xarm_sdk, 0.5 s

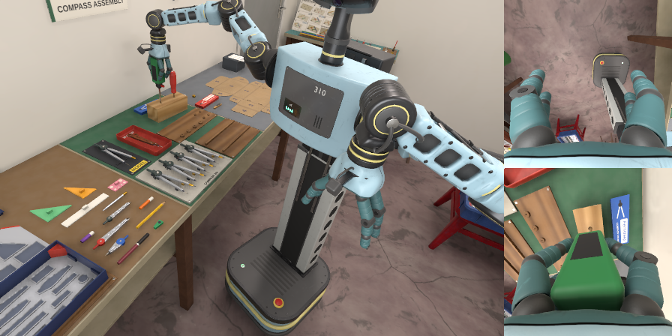R 170 -727 193, 4 3 -100, 5 -100 -3, 36, tips 19 -24 130, 19 28 131, -19 5 125, -19 -16 128. L 369 288 332, 0 0 -100, 0 -100 0, 112, tips 19 66 131, 19 -66 131, -19 -66 131, -19 66 131. Base. Camera 786 421 731, -59 -52 -62, -72 68 11
right.set_servo_cartesian([170.2, -726.6, 193.0, -178.5, -2.2, 3.0])
right.set_gripper_position(272)
right.move_thumb(18.9, -24.3, 129.7)
right.move_index(18.6, 27.7, 130.6)
right.move_middle(-18.6, 5.1, 124.9)
right.move_ring(-18.6, -15.7, 128.4)
left.set_servo_cartesian([369.4, 288.0, 332.3, -180.0, -0.3, -0.1])
left.set_gripper_position(850)
left.move_thumb(18.6, 66.1, 131.1)
left.move_index(18.6, -66.4, 131.0)
left.move_middle(-18.6, -66.1, 131.0)
left.move_ring(-18.6, 66.1, 131.0)
base.move(0.0, 0.0, 0.0)

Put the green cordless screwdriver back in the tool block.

right.set_servo_cartesian([170.1, -726.6, 149.9, -178.8, -2.3, 3.0])
right.set_gripper_position(156)
right.move_thumb(18.7, 0.6, 119.8)
right.move_index(18.6, -12.7, 111.6)
right.move_middle(-18.6, -8.6, 116.6)
right.move_ring(-18.1, 11.8, 112.9)
left.set_servo_cartesian([369.2, 288.1, 332.2, -180.0, -0.3, -0.1])
left.move_index(18.6, -66.1, 131.0)
base.move(0.1, 0.3, 0.0)
